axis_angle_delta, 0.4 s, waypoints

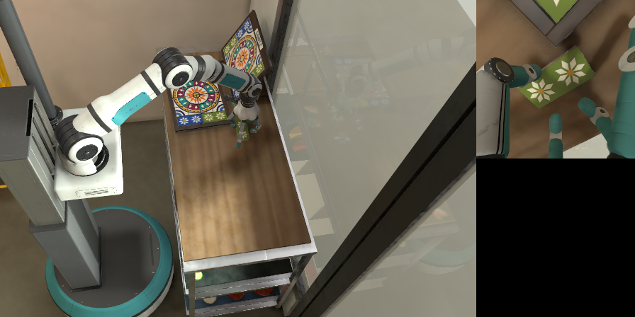R 660 258 53, 0 0 -100, 100 -10 0, 64, tips 0 -40 147, 111 -36 131, 23 32 147, -23 33 147, -111 -36 131. Base. Camera 302 -840 1539, 17 53 -83, 98 -18 9

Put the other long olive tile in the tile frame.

position: -0.1 0.3 -2.7; gripper: 5.3; thumb: 0.0 0.6 0.0; index: 0.1 -0.1 -0.1; middle: -0.3 -0.4 0.0; ring: 0.3 -0.4 0.0; little: -0.2 -0.1 -0.2
base: 0.0 0.0 0.0
